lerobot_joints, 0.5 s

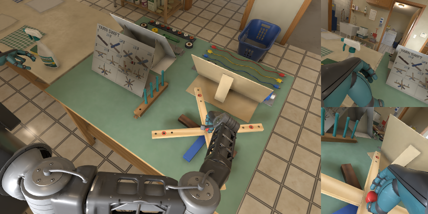R joints 71 68 -94 72 113 -35 -34, 590 -485 903, -3 2 -100, 92 40 -2, 29, tips 15 25 124, 24 69 125, 7 69 125, -10 40 66. L joints -28 30 45 120 77 -61 28, 416 461 1032, 38 -67 -64, -87 -49 0, 50, tips 15 -14 124, 24 -80 126, 7 -80 125, -10 -40 66. Torso joints 574. Base. Camera 60 -511 1751, 50 28 -82, 48 -87 0
{"right_j1.pos": 70.9, "right_j2.pos": 68.0, "right_j3.pos": -93.9, "right_j4.pos": 71.8, "right_j5.pos": 112.6, "right_j6.pos": -35.5, "right_j7.pos": -33.9, "right_grip.pos": 30, "right_thumb_x.pos": 14.8, "right_thumb_y.pos": 24.7, "right_thumb_z.pos": 124.4, "right_index_x.pos": 23.9, "right_index_y.pos": 68.7, "right_index_z.pos": 125.3, "right_middle_x.pos": 6.7, "right_middle_y.pos": 69.1, "right_middle_z.pos": 125.4, "right_ring_x.pos": -9.8, "right_ring_y.pos": 40.4, "right_ring_z.pos": 66.0, "left_j1.pos": -28.2, "left_j2.pos": 30.0, "left_j3.pos": 44.6, "left_j4.pos": 120.1, "left_j5.pos": 76.5, "left_j6.pos": -60.6, "left_j7.pos": 27.5, "left_grip.pos": 52, "left_thumb_x.pos": 14.9, "left_thumb_y.pos": -14.4, "left_thumb_z.pos": 124.3, "left_index_x.pos": 23.6, "left_index_y.pos": -79.6, "left_index_z.pos": 125.5, "left_middle_x.pos": 6.7, "left_middle_y.pos": -79.6, "left_middle_z.pos": 125.3, "left_ring_x.pos": -9.9, "left_ring_y.pos": -40.5, "left_ring_z.pos": 65.8, "t1.pos": 573.7, "forward.pos": 0.0, "left.pos": 0.0, "turn_left.pos": 0.0}

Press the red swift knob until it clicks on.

{"right_j1.pos": 69.9, "right_j2.pos": 67.4, "right_j3.pos": -93.7, "right_j4.pos": 71.0, "right_j5.pos": 113.1, "right_j6.pos": -34.8, "right_j7.pos": -34.7, "right_grip.pos": 21, "right_thumb_x.pos": 14.8, "right_thumb_y.pos": 29.7, "right_thumb_z.pos": 124.4, "right_index_x.pos": 23.9, "right_index_y.pos": 63.7, "right_index_z.pos": 125.3, "right_middle_x.pos": 6.7, "right_middle_y.pos": 64.1, "right_middle_z.pos": 125.4, "right_ring_x.pos": -9.8, "right_ring_y.pos": 40.4, "right_ring_z.pos": 66.1, "left_j1.pos": -28.2, "left_j2.pos": 29.9, "left_j3.pos": 44.6, "left_j4.pos": 120.1, "left_j5.pos": 76.5, "left_j6.pos": -60.5, "left_j7.pos": 27.5, "left_grip.pos": 52, "left_thumb_x.pos": 15.0, "left_thumb_y.pos": -14.4, "left_thumb_z.pos": 124.3, "left_index_x.pos": 23.7, "left_index_y.pos": -79.9, "left_index_z.pos": 125.5, "left_middle_x.pos": 6.7, "left_middle_y.pos": -79.5, "left_middle_z.pos": 125.3, "left_ring_x.pos": -9.9, "left_ring_y.pos": -40.5, "left_ring_z.pos": 65.9, "t1.pos": 573.8, "forward.pos": 0.0, "left.pos": 0.0, "turn_left.pos": 0.0}
